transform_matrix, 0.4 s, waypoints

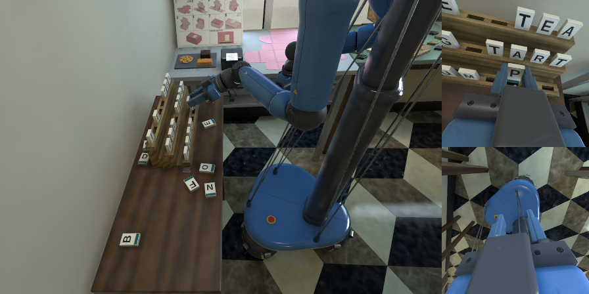R 186 -205 804, 7 1 -100, -48 -87 -4, 44. L 477 124 935, 79 35 -50, 40 -91 0, 31. Base. Camera 26 763 1489, 32 -60 -73, -91 -42 -5
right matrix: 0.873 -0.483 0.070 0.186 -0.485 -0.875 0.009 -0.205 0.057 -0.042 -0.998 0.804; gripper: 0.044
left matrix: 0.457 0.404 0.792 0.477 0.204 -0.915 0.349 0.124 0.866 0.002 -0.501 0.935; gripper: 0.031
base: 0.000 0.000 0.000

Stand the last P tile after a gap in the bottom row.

left matrix: 0.322 0.405 0.856 0.471 0.143 -0.914 0.379 0.121 0.936 0.000 -0.352 0.925; gripper: 0.016
